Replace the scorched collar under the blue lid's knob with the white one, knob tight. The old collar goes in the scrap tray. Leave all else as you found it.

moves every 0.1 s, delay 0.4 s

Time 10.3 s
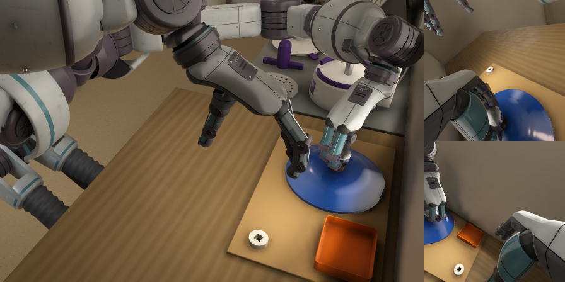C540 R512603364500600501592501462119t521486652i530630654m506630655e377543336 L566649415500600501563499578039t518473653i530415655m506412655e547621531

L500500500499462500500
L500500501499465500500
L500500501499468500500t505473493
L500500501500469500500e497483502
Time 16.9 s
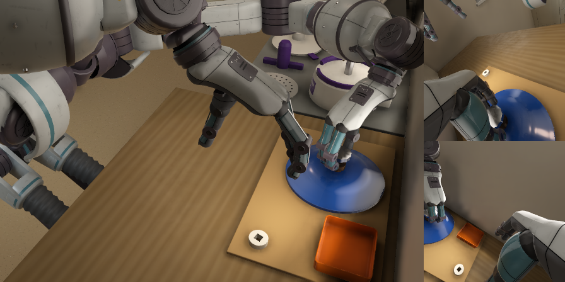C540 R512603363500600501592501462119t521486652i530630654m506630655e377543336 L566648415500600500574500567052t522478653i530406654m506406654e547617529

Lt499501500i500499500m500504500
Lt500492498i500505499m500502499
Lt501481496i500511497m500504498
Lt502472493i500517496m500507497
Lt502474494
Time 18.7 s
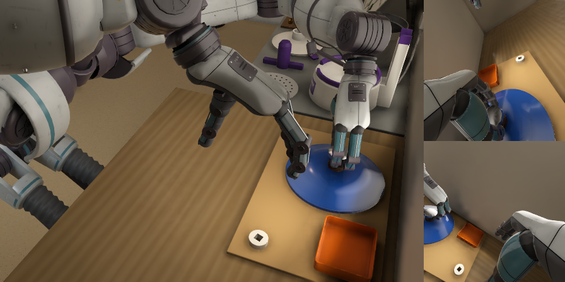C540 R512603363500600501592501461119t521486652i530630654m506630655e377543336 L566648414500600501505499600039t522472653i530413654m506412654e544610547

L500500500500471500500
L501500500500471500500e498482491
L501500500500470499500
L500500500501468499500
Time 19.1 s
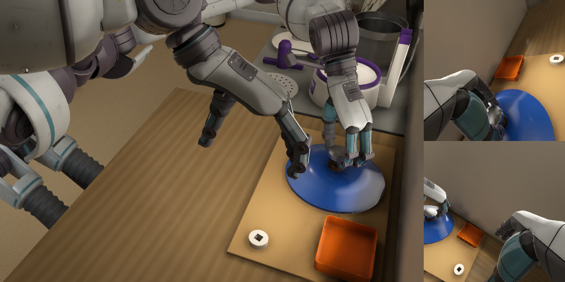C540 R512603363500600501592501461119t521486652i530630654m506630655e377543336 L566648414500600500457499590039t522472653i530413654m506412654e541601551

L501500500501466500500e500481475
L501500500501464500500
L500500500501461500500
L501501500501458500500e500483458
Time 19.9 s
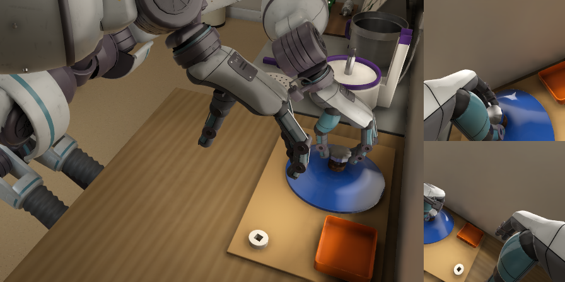C540 R512603363500600501592501461119t521486652i530630654m506630655e377543336 L566648413499600499401499512039t522472653i531413654m506412654e540587535

L500501501502454501500e491487454
L500501501501453501500e486479456
L500501501501454501500e482475459
L500501501501459500500e488488467
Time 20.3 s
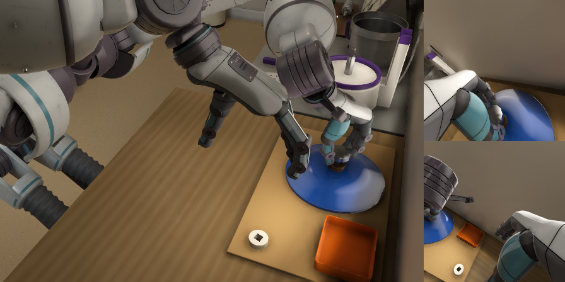C540 R512603363500600501592501461119t521486652i530630654m506630655e377543336 L567648414500600499416499446039t523472653i531413654m506412654e540583516

L499501501500467500500
L500501501500481501500
hold
hold
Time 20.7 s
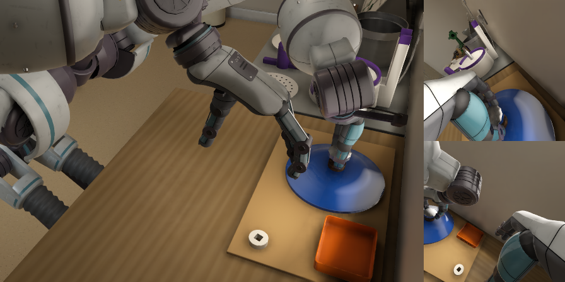C540 R512603363500600501592501461119t521486652i530630654m506630655e377543336 L567648414500600499462499408039t523472653i531413654m506412654e534575498

hold
Lt501481496i499512498m500507498
Lt500493499i500504499m500502499
L500501500500502500500t500501500i500499500m500499500
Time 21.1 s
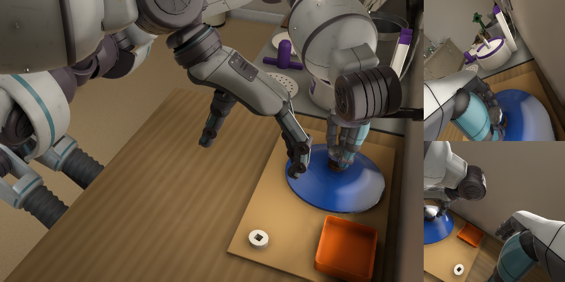C540 R512603363500600501592501462119t521486652i530630654m506630655e377543336 L567648414500600500493500400039t523472653i531413654m506412654e533576492

L501500499500504500500e498496500
L501500498499509500500i500499500m500499500
L500500498499516500500t500501500i500499500m500499500
L500500499500525500500t500503500i500497500m500497500
L500500499500532500500t499507500i500493500m500494500e499490519
L499500499500541500500t499505500i499493500m500493500
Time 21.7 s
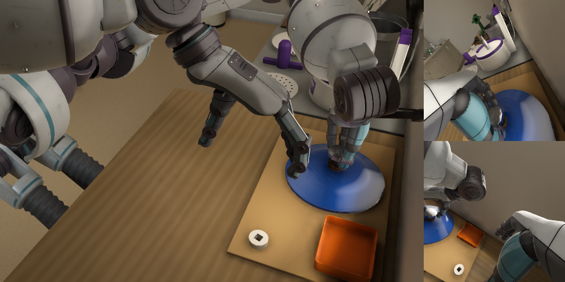C540 R512603364500600501592501462119t521486652i530630654m506630655e377543336 L567648414500600500491500400042t523474653i531412654m506411654e533575492

L499499500499548499500i499496500m500496500e501490539
L499499500499553500500t499501500m500499500
L498500500499555500500i500501500m500501500e515524559
L498501501499554500500e520543564
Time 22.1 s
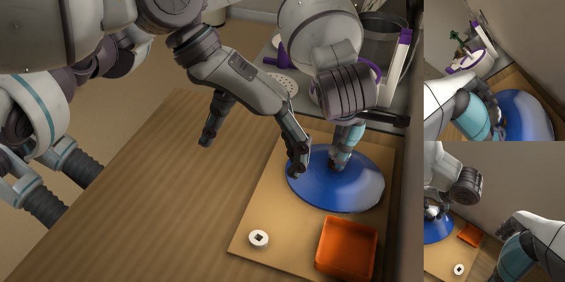C540 R512603363500600501592501462119t521486652i530630654m506630655e377543336 L568648414499600500457500410049t523477653i531408654m506407654e533572497

L501501502499553500500e517549563
L501499501498551500500
L499500501498548500500
L499499501499544500500e499521541
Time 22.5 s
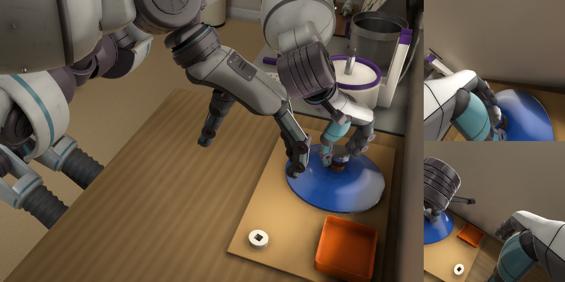C540 R511603363500600501592500462119t521486652i530630654m506630655e377543336 L566648413499600501406500466056t522480653i530404654m506404654e536574516

L500500501499541501500
L500500501498539501500e499519525
L501501501498537501500
L501500502499537501500
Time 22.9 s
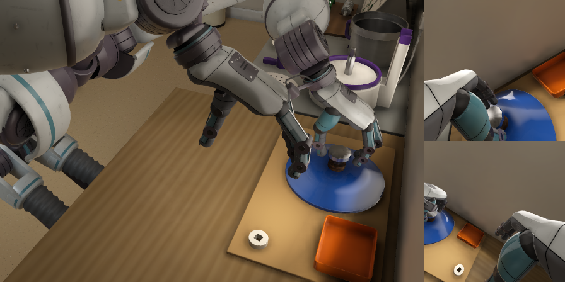C540 R512603364500600501592501462119t521486652i530630654m506630655e377543336 L566648413500600502408500540055t522480653i530404654m506404654e541590539

L501501501499537502500
L501500501499537502500e506523495
L501501501500538501500
L501500501500540501500
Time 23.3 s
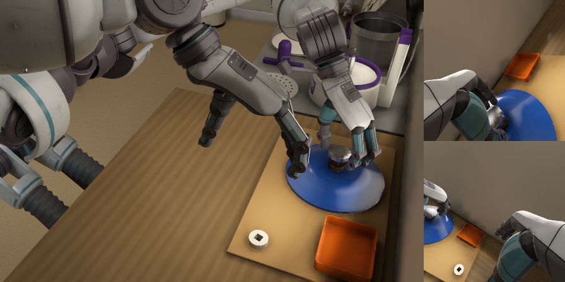C540 R512603363500600501592500462119t521486652i530630654m506630655e377543336 L566648414501600501447500585055t522480653i530405654m506404654e541598550

L501501501500542501500e509521473
L501501500500544501500
L501500500501544501500
L500501500501537502500e507507458
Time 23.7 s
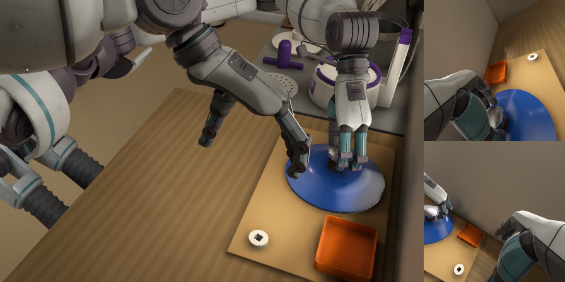C540 R512603364500600501592501462119t521486652i530630654m506630655e377543336 L566648414501600501500499600055t522480653i530405654m506404654e543608549

L500500499501521502500
hold
hold
hold
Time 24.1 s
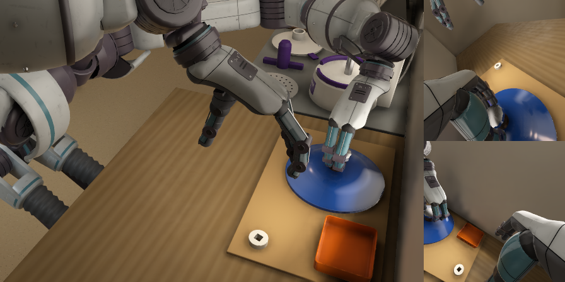C540 R512603364500600500592501461119t521486652i530630654m506630655e377543336 L566648415502600499561500580055t522480653i530405654m506404654e547616535

L499501501t500497500i500502500m500503500
L499502502t500495500i500504500m500505500
L499501502i500504500m500505500
Lt500496500i500504500m500505500
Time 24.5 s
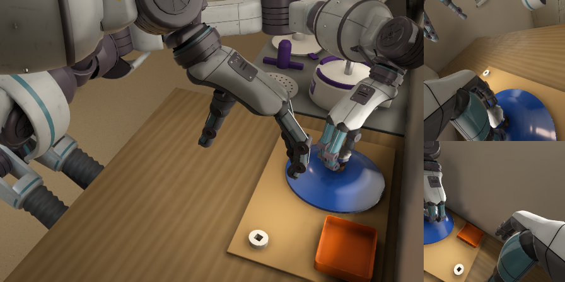C540 R512603364500600501592501462119t521486652i530630654m506630655e377543336 L566648415500600500574500567055t522480653i530405654m506404654e547616529

Lt500496500i500504500m500505500
Li500504500m500505500
Lt500496500i500504500m500499500
Lt500496499i500502500m500502499
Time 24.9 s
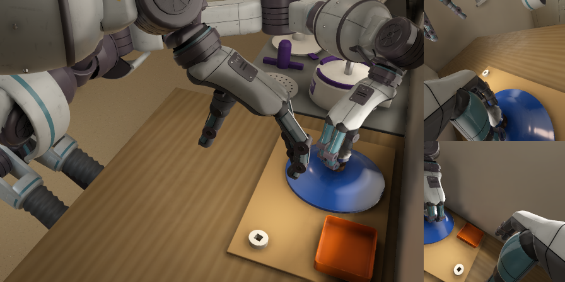C540 R512603363500600501592501461119t521486652i530630654m506630655e377543336 L566648415500600500574500567048t522476653i530408654m506408654e547617529

Lt501486497i500508498m500505498
Lt501477494i500514496m500510497
Lt502474493i499516496m500510497
Li499516496m501511497
L500499500500498499500
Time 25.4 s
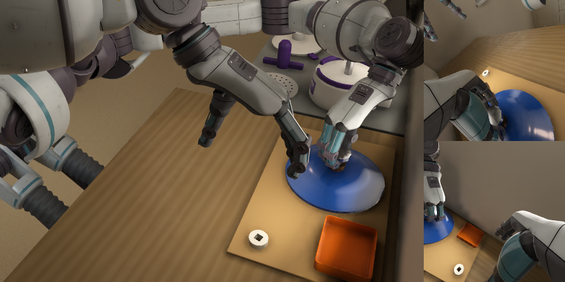C540 R512603363500600501592501462119t521486652i530630654m506630655e377543336 L566648415500600500574500567042t522473653i530411655m506411655e547617529

L500499500500495499500
L500499500500489500500m500511497
L500499500500482500500
L500500500500473500500e495492528
L500499500500465500500
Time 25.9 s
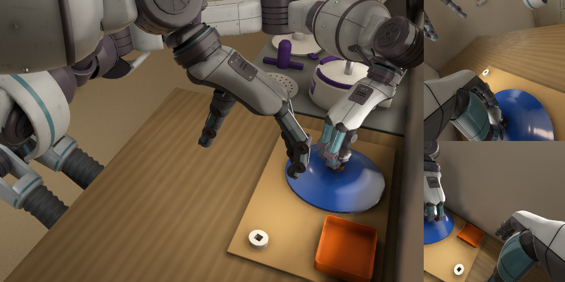C540 R512603363500600501592501462119t521486652i530630654m506630655e377543336 L566648415501600500573500569039t522471653i530413654m506412654e547617530

L500499500500461500500e492484532
L501500500499460500500
L501500500499461500500e491479524
L501499500499464500500
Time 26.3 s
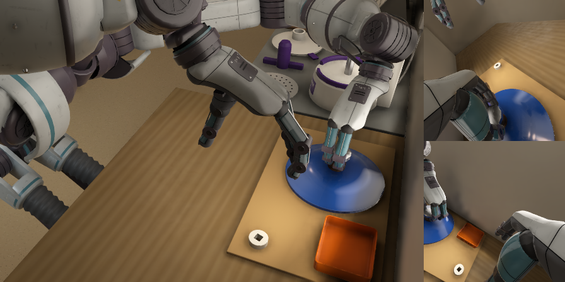C540 R512603363500600501592501462119t521486652i530630654m506630655e377543336 L566648415500600501547499588039t523471653i530413654m505412654e546615537

L501500500499467499500e493477510
L501500500500469499500t500475493
L501500500500470499500
L501500500500470500500e497481494
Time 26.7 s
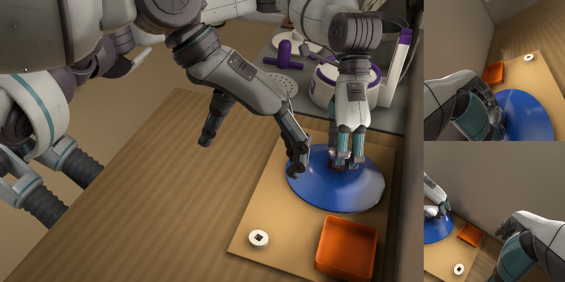C540 R512603363500600501592501461119t521486652i530630654m506630655e377543336 L565648414499600501491499600039t523471653i530413654m505412654e543607549

L501500500500470500500
L501500501500470500500
L501500501501469500500e499480481
L501500500501467500500
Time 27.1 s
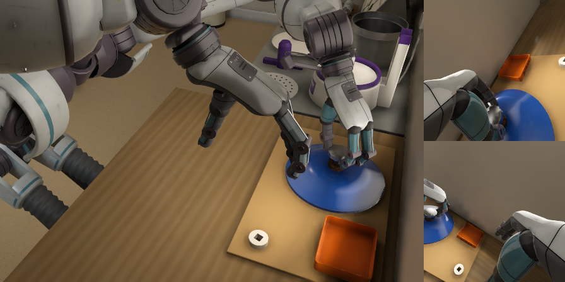C540 R512603363500600501592501462119t521486652i530630654m506630655e377543336 L566649414500600500447500585039t523471653i530413654m505412654e541599551

L501500500501464499500
L501500500501461500500e501484464
L501500501501458500500t499475493
L500500501501457500500e499485454
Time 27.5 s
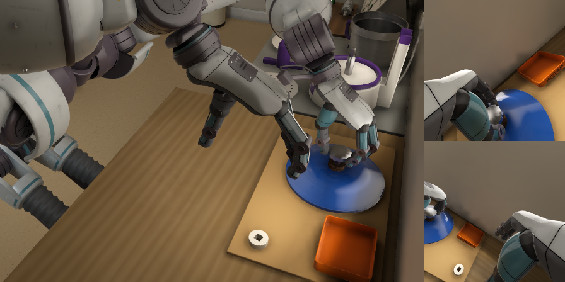C540 R512603363500600501592501461119t521486652i530630654m506630655e377543336 L566648414499600500415499552039t523471653i530413654m505412654e540591546

L500500500501455500500
L500500501501454500500e498493452
L500500501501454500500
L500501501501454501500e492488455
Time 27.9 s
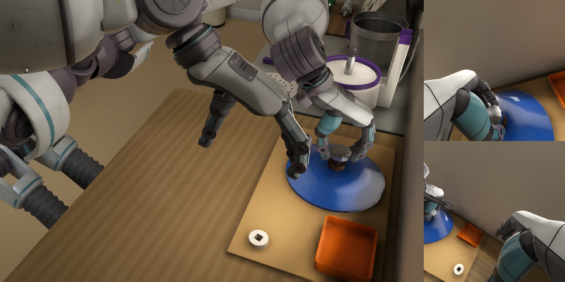C540 R512603363500600501592501461119t521486652i530630654m506630655e377543336 L567648414499600499400499495039t523471653i530413654m505412654e540585531

L500501500501453501500e485477455
L499501500501454500500e481473457
L499500500500460500500e487485468
L499500500500467501500
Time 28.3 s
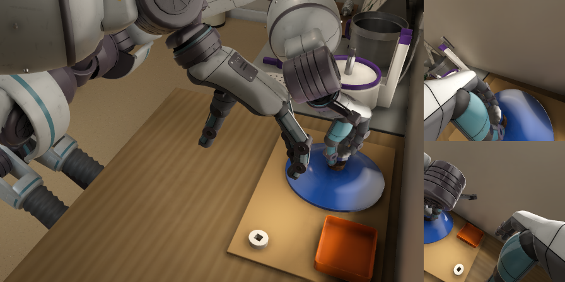C540 R512603363500600501592501461119t521486652i530630654m506630655e378543336 L567648414500600499426500432039t522471653i530413654m505412654e540582512

L499501500500481501500
hold
hold
hold
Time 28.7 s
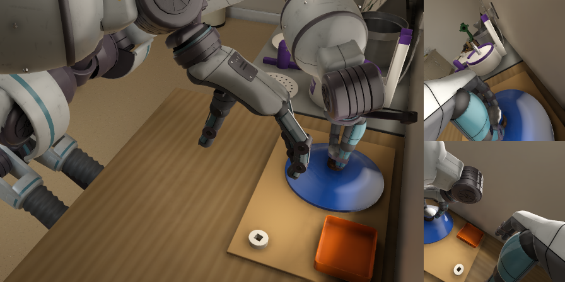C540 R512603363500600501592501462119t521486652i530630654m506630655e378543336 L567648415501600500481500402039t522471653i530413654m505412654e533574495

Lt500481496i500512498m501508498
Lt500494499i500504499m500503499
L499500499t500501500i500499500m500499500
L500500499499504500500
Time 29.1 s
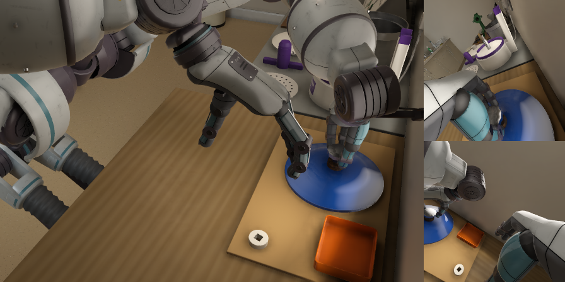C540 R512603364500600501592501462119t521486652i530630654m506630655e377543336 L567648415500600500493500400039t522472653i530413654m506412654e533575492

L500500499499510500500
L499500499500516500500t499501500i499500500m500499500e498493508
L500500499500524500500t499503500i500498500m500497500
L500500499500532500500t499507500i500493500m500493500
L500500500499541500500i500492500m500495500e500489530
L499500500499549500500t500504500i500495500
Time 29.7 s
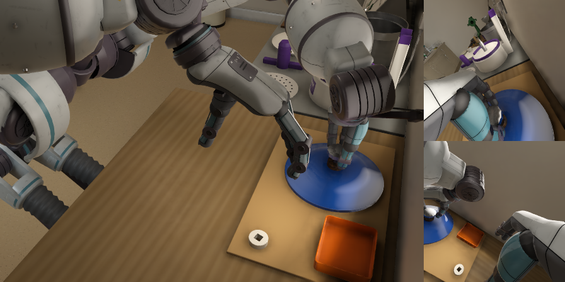C540 R512603363500600501592501461119t521486652i530630654m506630655e377543336 L567648415500600500483500401043t522473653i530411654m505410655e533575493

L498499500499553500500i500499500
L498500499499555500500i500501500e515524558
L499500500499555500500e521546564
L501501502499553500500e516547563
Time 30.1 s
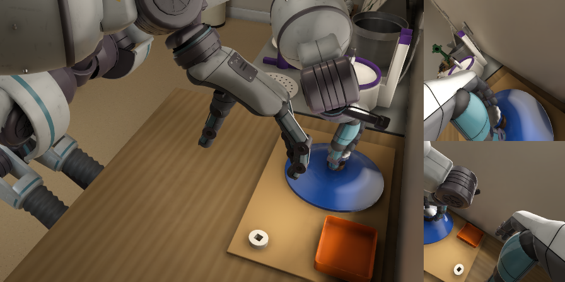C540 R512603363500600501592501462119t521486652i530630654m506630655e377543336 L567648414500600500435500424055t521479653i530404654m505404655e533571501

L501500502498550500500
L499499501498548500500
L498499501499545500500e499522541
L499500501499541501500m501500500
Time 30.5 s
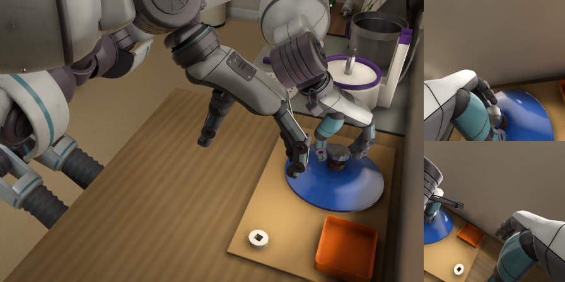C540 R512603363500600501592500462119t521486652i530630654m506630655e377543336 L566648414499600502400500495056t521480653i530404654m505404655e539579524

L501501501498539501500
Re500500501 L501501501498538501500e500521519
L501501501499537501500
L500500501499537501500
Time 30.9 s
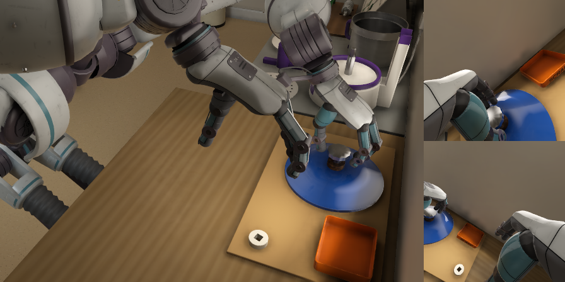C540 R512603364500600501592500462119t521486652i530630654m506630655e377543336 L566648414501600502420499561056t521480653i530404654m505404655e540591544

L501500501499537501500
L501500501500538502500e507522489
L501501500500540502500
L501500500500542501500
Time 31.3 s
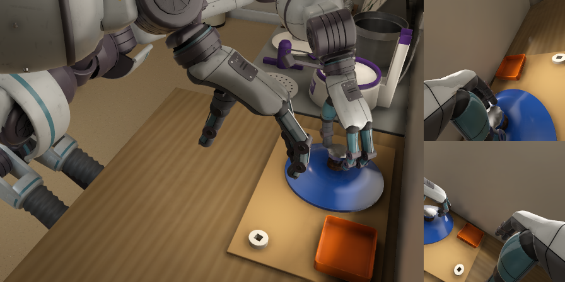C540 R512603364500600501592501462119t521486652i530630654m506630655e377543336 L566648415501600501459499591056t521480653i530404654m506404655e541600551

L501501500500544501500e509517465
L501500500501544501500
L500500500501537501500
L500501500501521501500
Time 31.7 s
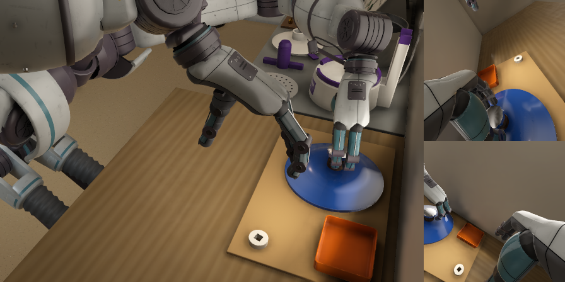C540 R512603364500600501592501461119t521486652i530630654m506630655e377543336 L566648415501600500523500597056t521480653i530404654m506404655e544610547

hold
hold
hold
L499500500t500497500i500502500m500503500
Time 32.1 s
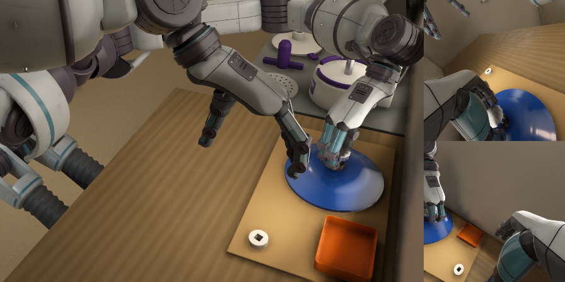C540 R512603363500600501592501461119t521486652i530630654m506630655e377543336 L566648415501600499573500569056t521480653i530404654m506404655e547616532

L498500501t500495500i500505500m500505500
Lm500505500
Lt500496500i500504500m500505500
Lt500497500i500504500m500505500
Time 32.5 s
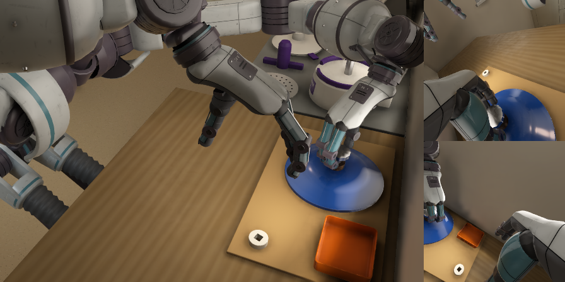C540 R512603364500600501592501462119t521486652i530630654m506630655e377543336 L566648415500600500574500567056t521480653i530404654m506404655e547617530

Lt500497500i500504500m500505500
Lt500497500i500504500m500500499
Lt500500501i500499500m500501499
Lt501490499i500505499m500504499
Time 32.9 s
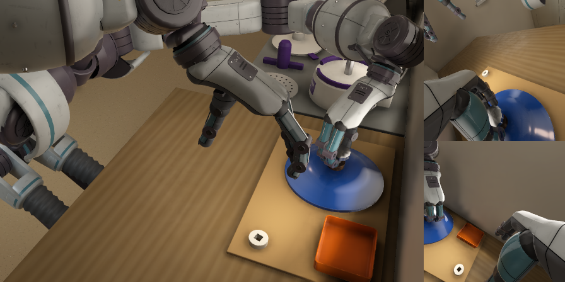C540 R512603364500600501592501462119t521486652i530630654m506630655e377543336 L566648416500600500574500567045t521475653i530409654m506410655e547617530

Lt501480495i500512497m500508498
Lt502473493i499517496m500510497
Lt502475493m500510497
L500500500500498500500t502474493i499517496m500512497
L500499500500496500500
L500499500500489500500e498495513
L500500500500481500500t501477494i500515496m501510497
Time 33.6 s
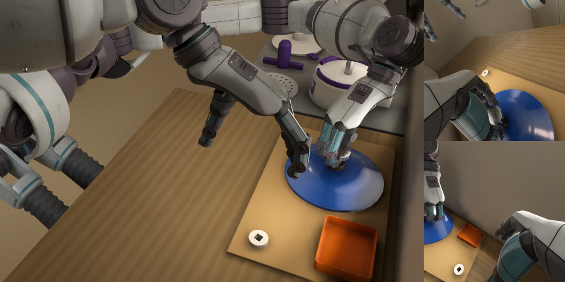C540 R512603364500600501592501462119t521486652i530630654m506630655e377543336 L566648416500600500574500567039t522472653i530413654m506412654e547617530

L500500500500473500500t501480496i500512498m501508498
L500500500500466500500t501482496i500511498e493490533
L500500499500461500500t501479495i499513497m500509498
L500500500499459500500t501476494i499515496m500510497e490478531
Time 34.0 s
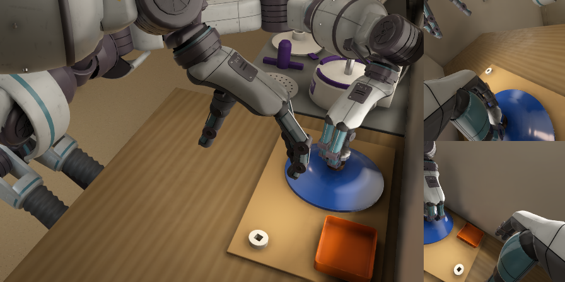C540 R512603363500600501592501462119t521486652i530630654m506630655e377543336 L565648416500600500565500576039t522472653i530413654m505413655e547616533

L500500500499461499500t502473493i499516496m500511497
L500500500499464499500
L501500500500467500500
L501500500500469500500e494477504
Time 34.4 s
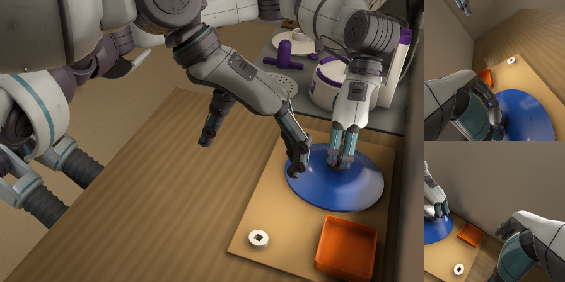C540 R512603363500600501592501461119t521486652i530630654m506630655e377543336 L565648415499600501519499598039t522473653i530413654m506413655e545612545

L500500500500470499500
L500500500500471499500
L501500500500471500500
L501500500501470500500e499482485
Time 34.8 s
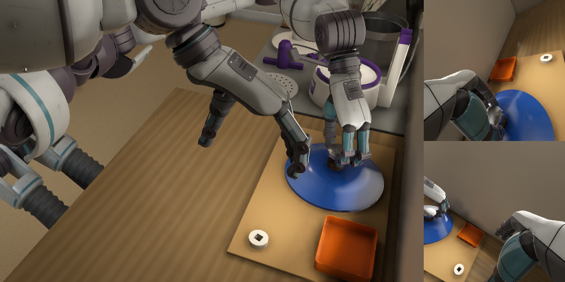C540 R512603363500600501592501461119t521486652i530630654m506630655e377543336 L565648415499600500467499594039t521472653i530413654m505413655e541602552

L501500500501468500500
L500500500501466500500
L500500500501464500500e500480470
L500500500501462500500
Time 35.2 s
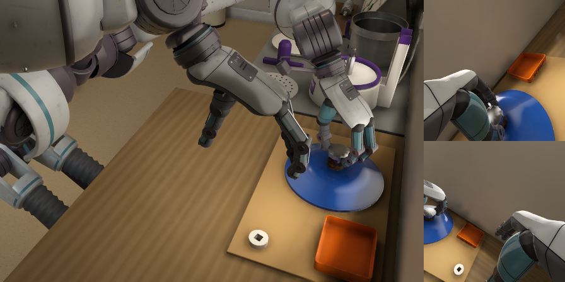C540 R512603363500600501592501462119t521486652i530630654m506630655e377542336 L566648415499600499430500571039t522472653i530413654m505413655e540595550

L500500500501459500500e500483457
L500500501501456500500
L500501501502454500500e499489450
L500501501502454501500
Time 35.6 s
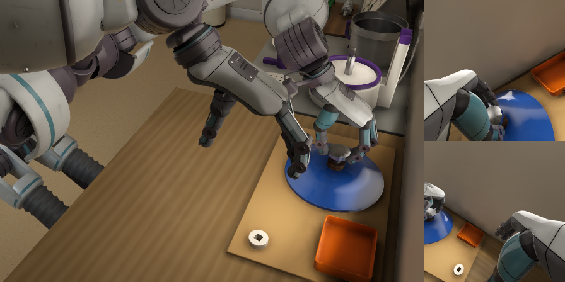C540 R512603363500600501592501461119t521486652i530630654m506630655e377543336 L566648414499600499404499527039t522472653i530413654m505413655e540587540

L500501501501454501500e498498452
L500501501501453501500e492488453
L499501501502453501500e485477453
L499501501501454501500e484478458
